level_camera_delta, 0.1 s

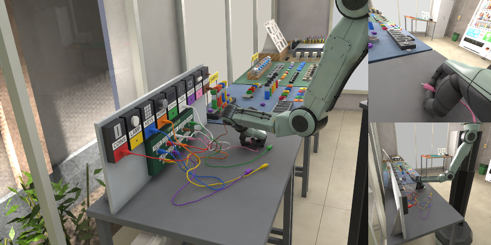R 256 702 1446, -7 92 40, 99 1 15, 5, tips 23 39 129, 24 73 131, 7 52 89, -13 48 80. Base. Camera 1550, -3 36 93, 100 8 0

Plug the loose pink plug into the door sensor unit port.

R501502499504493500496t499502500i500495500m500500500r500500500 B500500500
